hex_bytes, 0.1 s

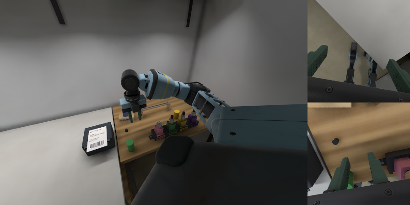R -93 365 385, 0 100 0, 92 0 39, 34. L -330 189 -35, 0 100 0, 54 0 84, 110. Head -57 34. Camera 461, 0 57 82, 100 0 0

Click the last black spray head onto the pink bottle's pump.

845753883800800800B13800801800800800800000800800
